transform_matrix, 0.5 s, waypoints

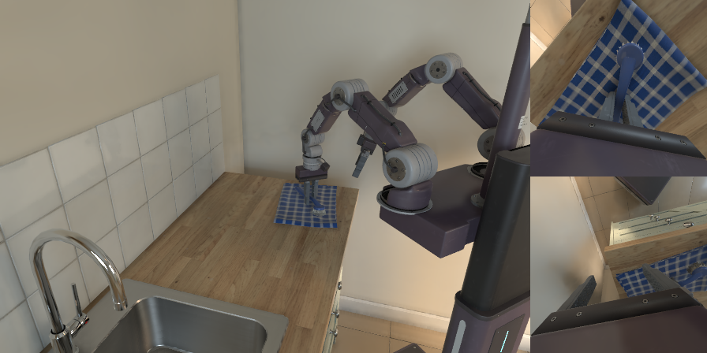R 500 -17 108, 22 21 -95, -71 70 -1, 100. L 486 213 26, 0 0 -100, 18 98 0, 17. Camera -604 945 744, 81 -40 -43, -45 -89 -1
right matrix: -0.668 -0.711 0.218 0.500 -0.681 0.703 0.206 -0.017 -0.300 -0.011 -0.954 0.108; gripper: 0.100
left matrix: -0.984 0.176 -0.005 0.486 0.176 0.984 -0.001 0.213 0.005 -0.002 -1.000 0.026; gripper: 0.017

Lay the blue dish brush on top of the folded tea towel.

left matrix: -0.984 0.176 -0.004 0.487 0.176 0.984 0.000 0.213 0.003 -0.001 -1.000 0.021; gripper: 0.000
